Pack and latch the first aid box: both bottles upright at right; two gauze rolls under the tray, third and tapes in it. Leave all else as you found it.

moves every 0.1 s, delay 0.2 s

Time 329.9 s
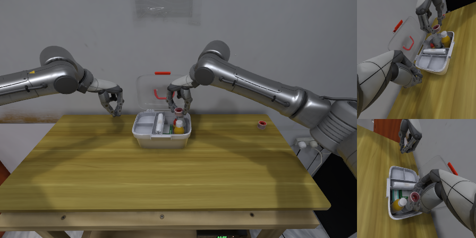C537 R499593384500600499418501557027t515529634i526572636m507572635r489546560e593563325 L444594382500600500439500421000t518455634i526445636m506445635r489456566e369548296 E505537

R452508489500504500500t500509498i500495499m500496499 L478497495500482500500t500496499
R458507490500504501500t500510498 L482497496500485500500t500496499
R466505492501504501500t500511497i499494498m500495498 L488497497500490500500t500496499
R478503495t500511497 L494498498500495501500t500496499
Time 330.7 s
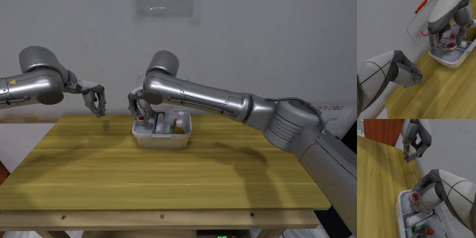C537 R471598379501600500424500565026t515529634i526572635m507572635r489546560e570565328 L433593380500600500465500406000t518455634i526445636m506445635r489455565e365545289 E505537

Rt500508498 Li500502499
Rt500508498
Rt500508499
Rt500508499 L502499499t500496499i499503499
R502499500t500508498
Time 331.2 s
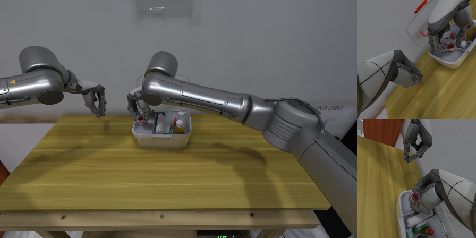C537 R471598379500600500424500565027t515529634i526572635m507572635r489546560e570565328 L433593380500600500465500406000t518455634i526445636m506445635r489456566e365545289 E505537

Rt500508498 Lr500499500
R502499499t500508498 Lt500497499
Rt500508498 L501498498t500497499
Rt500508498 Lt500497499
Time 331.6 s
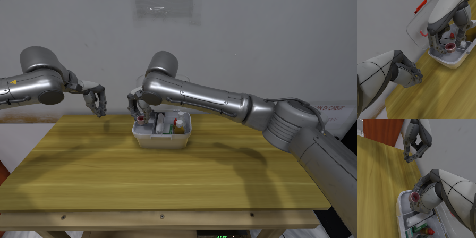C537 R471598379500600500424500565027t515529634i526572635m507572635r489546560e571565328 L433593380500600500465500406000t518454635i526445636m506445635r489456566e365546289 E505537

Rt500508498 Lr500501500
Rt500508498 L501499499
Rt500508499
Rt500508499
Rt500508498
